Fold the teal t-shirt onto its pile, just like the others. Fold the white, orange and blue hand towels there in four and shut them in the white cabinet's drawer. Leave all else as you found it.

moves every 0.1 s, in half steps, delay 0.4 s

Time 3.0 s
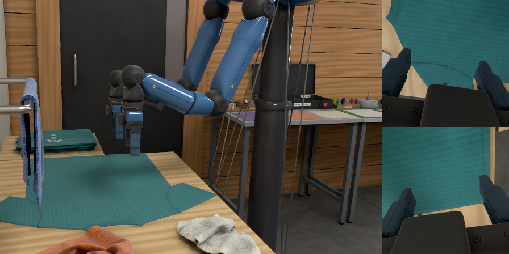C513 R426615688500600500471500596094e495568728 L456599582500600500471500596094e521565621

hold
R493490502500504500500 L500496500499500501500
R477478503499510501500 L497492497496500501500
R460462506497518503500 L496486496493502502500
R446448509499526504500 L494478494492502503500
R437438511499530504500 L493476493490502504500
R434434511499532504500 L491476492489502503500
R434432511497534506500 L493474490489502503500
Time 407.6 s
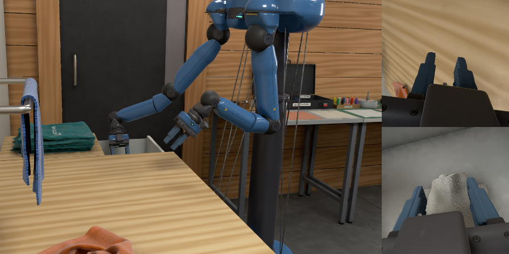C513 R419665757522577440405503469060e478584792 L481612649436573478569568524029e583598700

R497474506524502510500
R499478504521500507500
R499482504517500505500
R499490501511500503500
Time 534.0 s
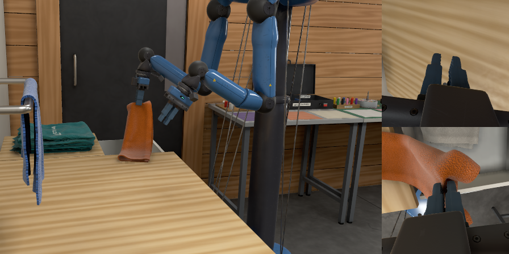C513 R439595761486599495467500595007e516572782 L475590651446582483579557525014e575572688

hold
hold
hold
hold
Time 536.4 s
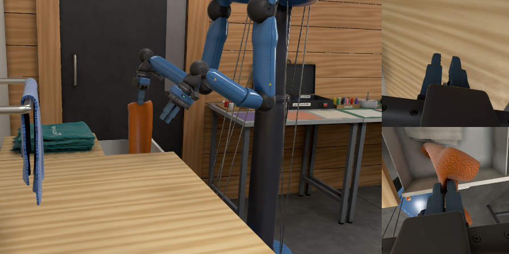C513 R438598776488599495467500594007e517572789 L476590655446583483579556525014e575572693

R491544536501500496500
R491544536503500497500
R491544536503500497500
R491542536501500496500
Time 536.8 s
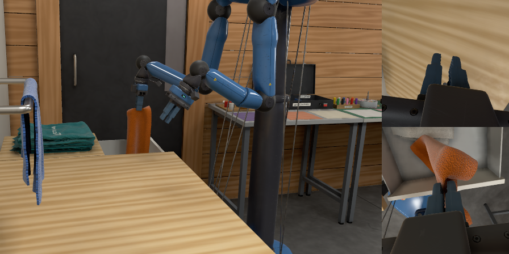C513 R435609785492600497467501594007e517572790 L476590655446583484579556525014e575572693

R491542536501500496500
R489542537503500497500
R486540537503500497500
R486540537503500497500
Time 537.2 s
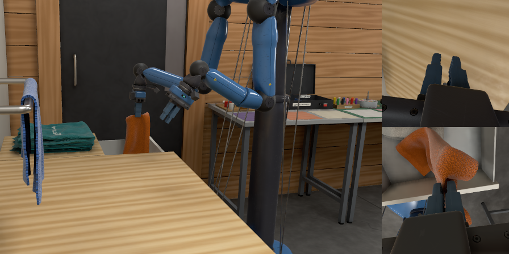C513 R433618792495600498467501594007e515572791 L476590655446583483579556525014e575572693

R489542537
R489542537501500499500
R488542536
R489542534501500499500
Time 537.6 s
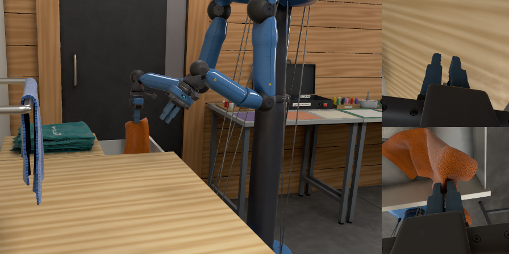C513 R430628800498600499467500594007e512571793 L476590655446583483579556525014e575572693

R491536530
R492532523
R493526518
R496518513
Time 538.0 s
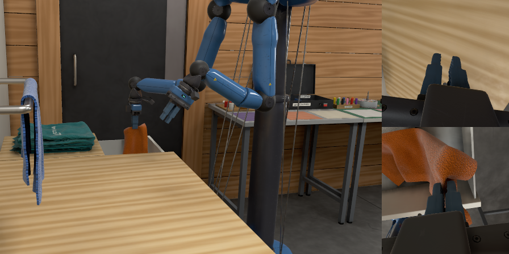C513 R427639809500600500467500594007e506570795 L476590655446583483579556525014e575572693

R499508507
R500502503
hold
hold
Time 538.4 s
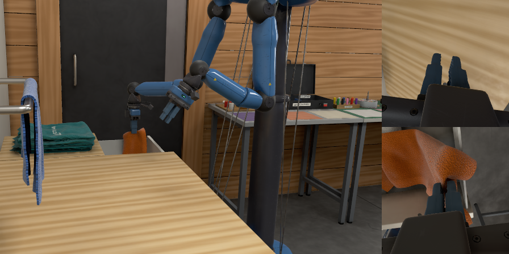C513 R426644813500600500467500594007e503569797 L476590655446583483579556525014e575572693

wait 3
R500498497
hold
hold
R500500500
hold
hold
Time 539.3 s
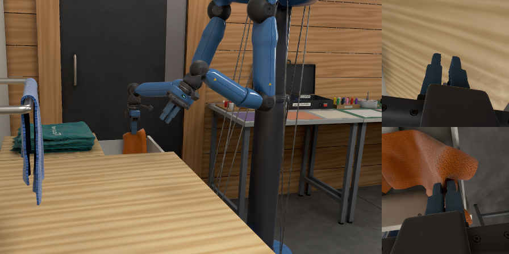C513 R426645813499600500467500594007e502569797 L476590655446583483579556525014e575572693

R501492496
R503482491
R505474486
R505468480499500501500
R507462476
R508456474499498501500
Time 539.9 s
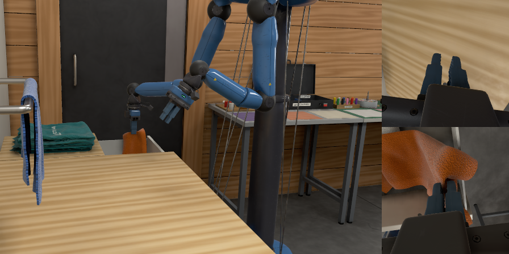C513 R426644813499600500467500594007e503569796 L476590655446583483579556525014e575572693

R508452472
R509448467499500501500
R509446467
R509446467499500501500
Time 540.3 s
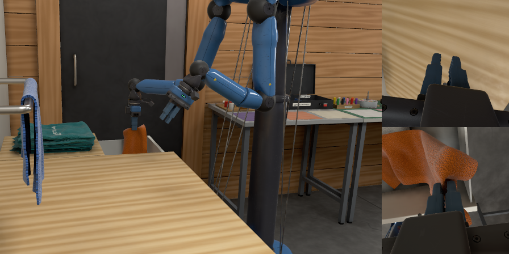C513 R427636808498600499467500594007e507570795 L476590655446583483579556525014e575572693

R508448469
R509448467499500501500
R509450464499500504500
R511452460497498506500
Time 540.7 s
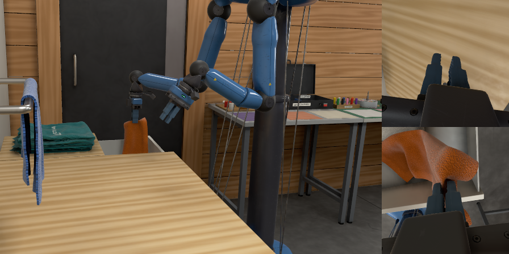C513 R429625801497600499467500594007e511571793 L476590655446583483579556525014e575572693

R512454459496500507500
R512454459497500509500
R513454457497500509500
R512456456496500507500
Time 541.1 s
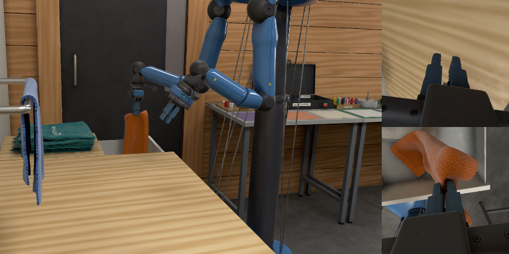C513 R431613793494600498467500594007e513572791 L476590655446583483579556525014e575572693

R512456456496500507500
R511454457497500509500
R513456457497498509500
R513460455496498507500
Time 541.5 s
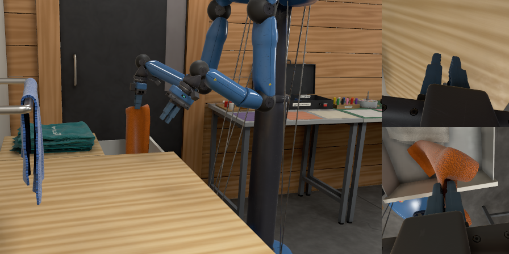C513 R434604785488599496467500594007e516572790 L476590655446583483579556525014e575572693

R513466452496500507500
R515472447496500507500
R518478445496500507500
R517480442497500506500
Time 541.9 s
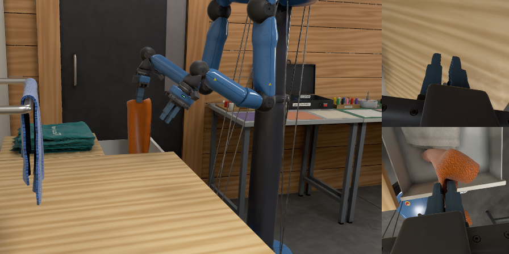C513 R436594775482598494466500594007e518572789 L476590655446583483579556525014e575572693

R518482445499500507500
R516482449497500506500
R513484455497500506500
R511488460497500506500
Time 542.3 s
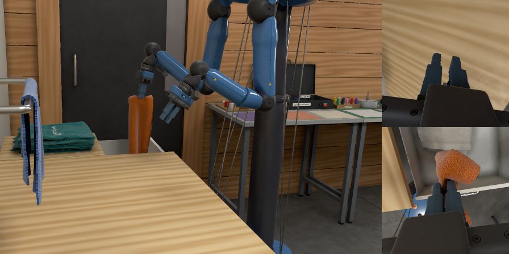C513 R441587762476597491466500594007e519572788 L476590655446583483579556525014e575572693

R511490469
R508492477499498501500
R503494486
R501498496499500501500
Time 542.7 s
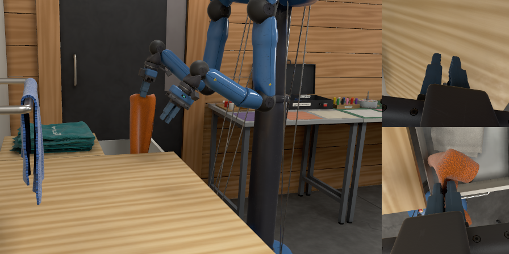C513 R444584751471595490467500594007e520572786 L476590655446583483579556525014e575572693

hold
hold
R500498500
hold
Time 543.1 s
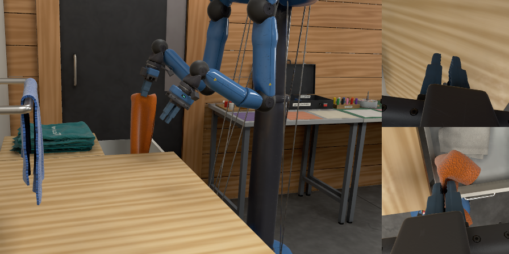C513 R445582747470595489466500594007e520572786 L476590655446583483579556525014e575572693

hold
hold
hold
hold
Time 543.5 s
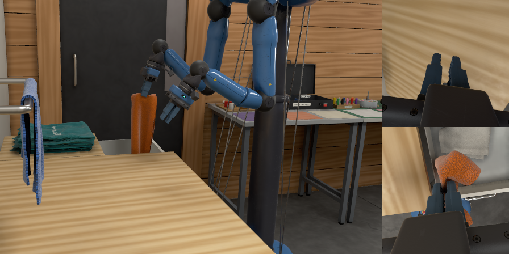C513 R445582747470595489466500594007e520572786 L476590655446583483579556525014e575572693

hold
hold
hold
hold
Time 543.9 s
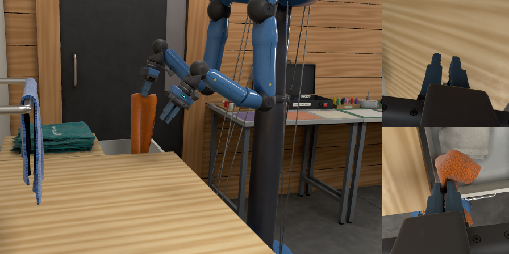C513 R445582747470595489466500594007e520572786 L476590655446583483579556525014e575572693

hold
hold
hold
hold
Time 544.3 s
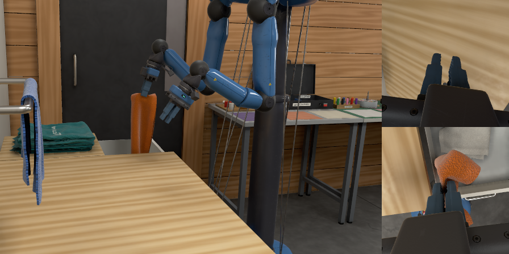C513 R445582747470595489466500594007e520572786 L476590655446583483579556525014e575572693

hold
hold
hold
hold
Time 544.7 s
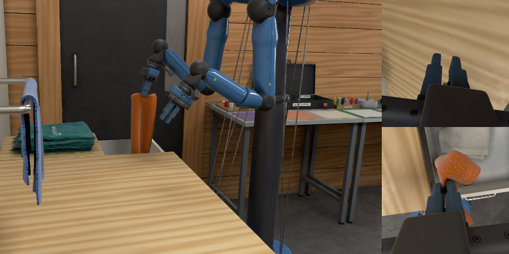C513 R445582747470595489466500594007e520572786 L476590655446583483579556525014e575572693

hold
hold
R500500503499506499500
R499500504499510499500
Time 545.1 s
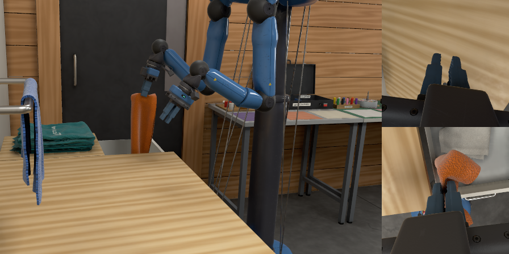C513 R445582747470595489466500594007e520572786 L476590655446583483579556525014e575572693

R497502509496516499500
R496502510494522497500
R497502511493522496500
R497502511493522496500
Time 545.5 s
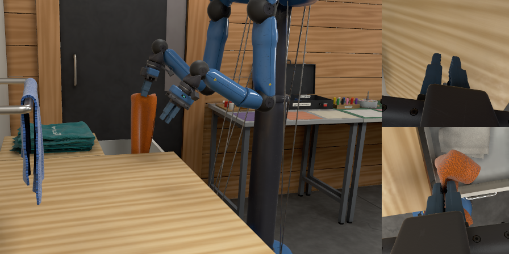C513 R445583747470595489470501595007e520572786 L476590655446583483579556525014e575572693

R497504511494524497500
R496504510494524497500
R497502511494524497500
R497502511493522496500
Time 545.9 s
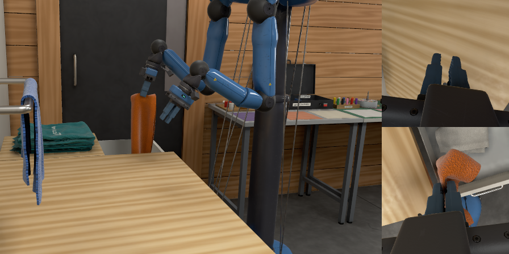C513 R444583750471595489486507599007e520572786 L476590655446583483579556525014e575572693

R497502511493522496500
R496502510494524497500
R496502510494524497500
R499502510496522496500
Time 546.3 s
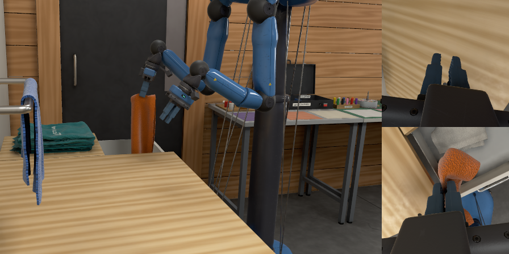C513 R444584752471595490503511599007e520572786 L476590655446583483579556525014e575572693

R499502507496518496500
R497502506496512499500
R499500504497506500500
hold
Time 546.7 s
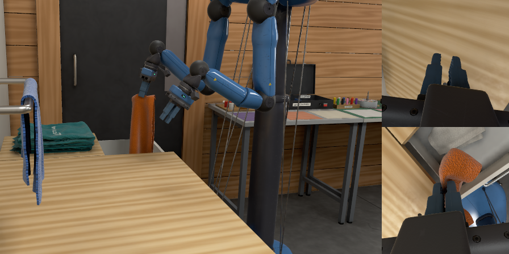C513 R443585754473596491523515596007e520572787 L476590655446583483579556525014e575572693

hold
hold
hold
hold
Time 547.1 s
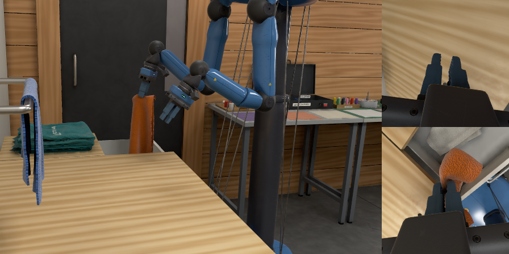C513 R442585755473596490528517594007e520572787 L476590655446583483579556525014e575572693

hold
hold
hold
hold
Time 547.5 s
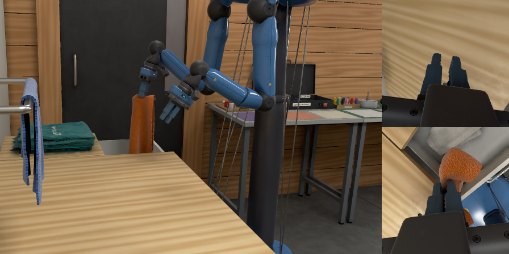C513 R442585755473596491528517594007e520572787 L476590655446583483579556525014e575572693

hold
hold
hold
hold
